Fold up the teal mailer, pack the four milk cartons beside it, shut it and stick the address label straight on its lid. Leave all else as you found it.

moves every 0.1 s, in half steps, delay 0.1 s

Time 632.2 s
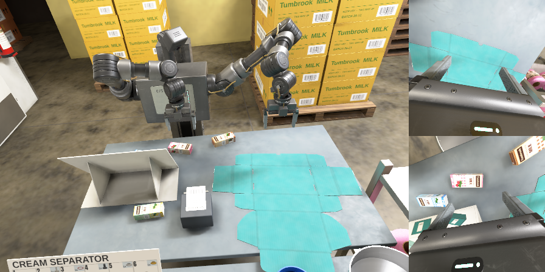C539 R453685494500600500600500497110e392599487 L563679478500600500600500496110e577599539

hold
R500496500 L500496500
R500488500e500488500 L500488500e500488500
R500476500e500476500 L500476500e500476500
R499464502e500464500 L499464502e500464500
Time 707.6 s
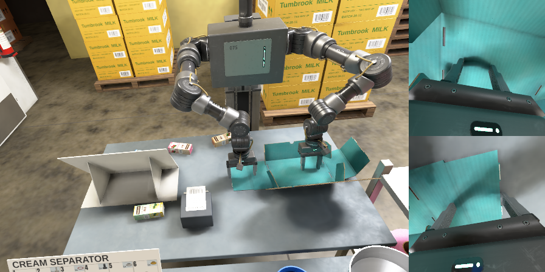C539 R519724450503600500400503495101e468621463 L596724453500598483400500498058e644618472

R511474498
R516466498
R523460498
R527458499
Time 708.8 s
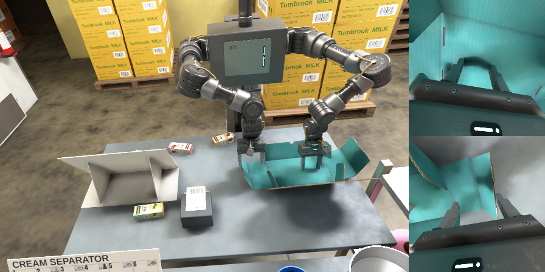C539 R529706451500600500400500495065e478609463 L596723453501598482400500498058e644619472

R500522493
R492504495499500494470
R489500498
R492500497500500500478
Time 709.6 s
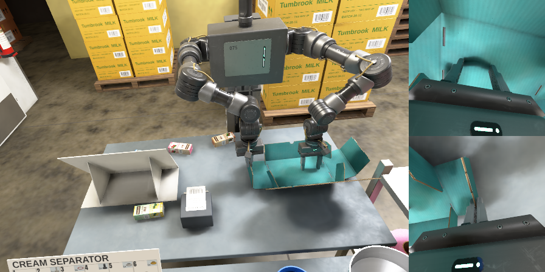C539 R528709451496600500400496495002e479610463 L596724453500598483400500498058e644618472

R518502498499500528500
R517502496498500525500
R517502496496500524500
R517498496498500522500
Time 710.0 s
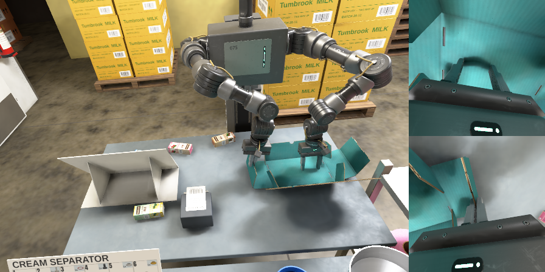C539 R530709451478598500403478495002e498611466 L596724453500598483400500498058e644618472

R521480497497500519500e579482530
R527458496497500515500e564458530
R528446497499500502500e531452518
R531448496499498490500e495452504
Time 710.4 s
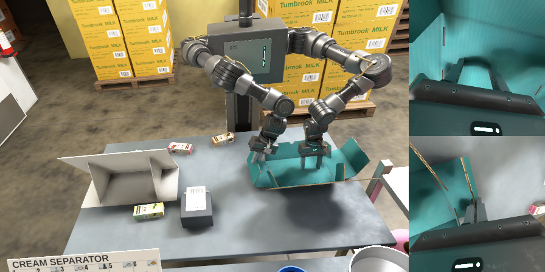C539 R533703451465594499406465495002e510605472 L596724453500598483400500498058e644618472

R535450497499500487500
R538456496498500489500
R528474497
R508492495499500494512
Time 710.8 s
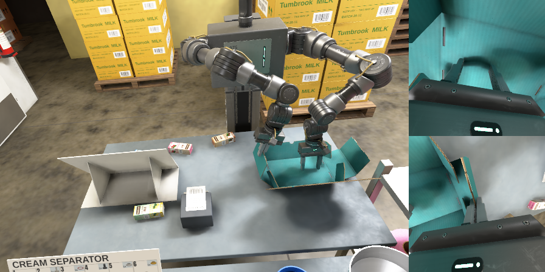C539 R541693451473596499404473495002e510598472 L596724453500598483400500498058e644618472

R477508492501500477500
R453516491502500453525
R446518491503500444500
R451510492504500450537
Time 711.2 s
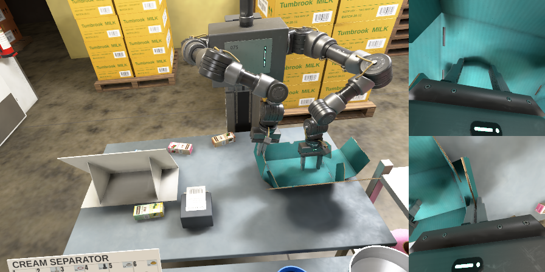C539 R533695451500600499400500494002e480599464 L596724453501598483400500498058e644618472

R458482494503500462500
R471458498502500471500
R510456499498502484500
R552466500493502500500
